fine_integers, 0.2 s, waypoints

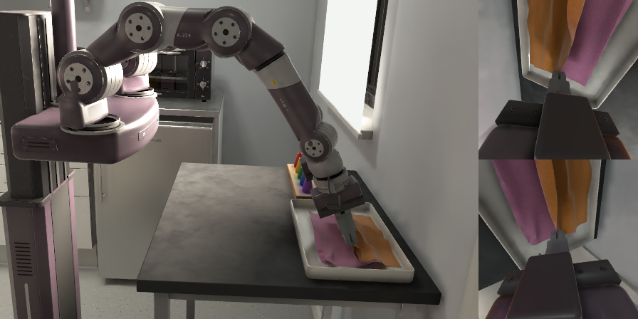R 616 -254 922, 39 1 -92, 92 2 39, 2. L 615 -40 922, 39 0 -92, -92 -2 -39, 2. Base. Camera 376 -1165 1373, 0 95 -31, 100 2 5
61588,-25394,92196,19785,20325,4143,193,61473,-4024,92156,-20267,19781,-4042,187,0,0,0

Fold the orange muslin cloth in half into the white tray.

59092,-25574,90464,19595,20124,4469,169,59066,-4021,90341,-20106,19632,-4254,71,10,-2,0
